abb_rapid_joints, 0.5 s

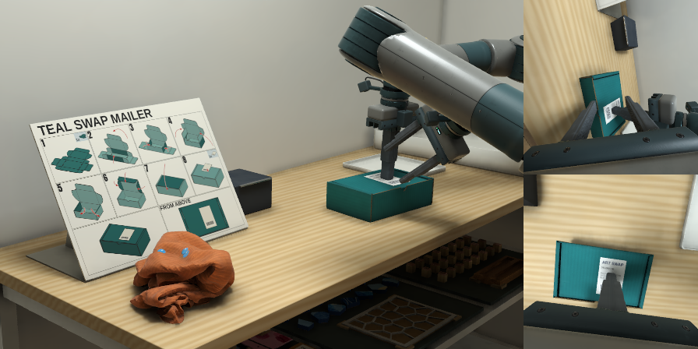R joints 105 26 -98 89 -80 87 -108, 663 -118 76, 6 -1 -100, -17 -98 0, 0. L joints 117 12 -108 128 -127 81 25, 591 -40 130, 77 -14 -62, 61 -11 78, 68. Torso joints 529. Base. Camera -262 1480 554, 61 -75 -26, -77 -63 1
T_ROB_R: MoveAbsJ [104.6,25.9,-98.5,89.1,-80.2,87.0,-107.8], vmax, fine, tool0;
T_ROB_R: g_MoveTo 0.0;
T_ROB_L: MoveAbsJ [116.8,12.0,-108.4,127.9,-127.3,80.9,24.7], vmax, fine, tool0;
T_ROB_L: g_MoveTo 68.2;
Set_torso [529.1];
Set_base [0.0,0.0,0.0];

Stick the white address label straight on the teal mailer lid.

T_ROB_R: MoveAbsJ [106.2,27.1,-98.9,95.0,-79.0,86.5,-103.4], vmax, fine, tool0;
T_ROB_L: MoveAbsJ [122.7,25.9,-106.3,124.7,-108.5,71.6,4.3], vmax, fine, tool0;
T_ROB_L: g_MoveTo 90.4;
